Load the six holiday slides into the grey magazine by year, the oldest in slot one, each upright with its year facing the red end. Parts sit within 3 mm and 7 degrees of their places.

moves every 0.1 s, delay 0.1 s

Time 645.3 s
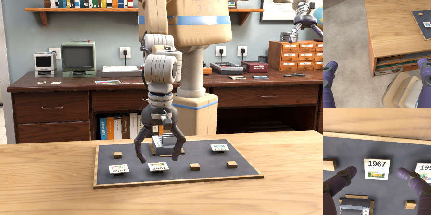C514 R497593472498599510402500483065t500459646i500541647e496528533 L645529609492568427400490501126t500575646i500426647e650478716

hold
hold
hold
hold
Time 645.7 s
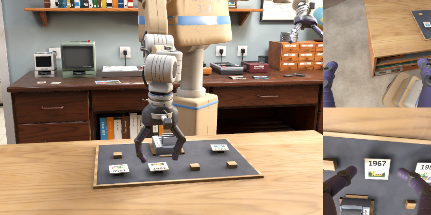C514 R497593472498599510402500483065t500459646i500541647e496528533 L645529609492568427400490501126t500575646i500426647e650478716

hold
hold
hold
R499505501t500501500i500498500
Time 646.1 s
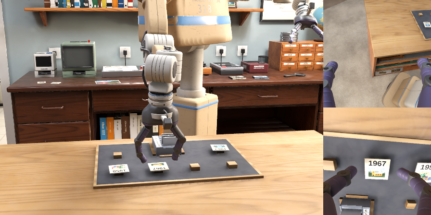C514 R497593472498599510402500483065t500459646i500541647e496528533 L645529609492568427400490501126t500575646i500426647e650478716

R499512501500501500500i500499500
R500513502t500504499i500494499
R500511501t500503500i500497500
R500507501t500504500i500495500
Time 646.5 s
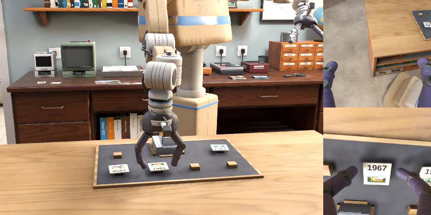C514 R497597472498599511401500484060t500461646i500538646e497528532 L645529609492568427400490501126t500575646i500426647e650478716

R499503501t500501500i500500501
hold
Ri500501500
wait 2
R500500502
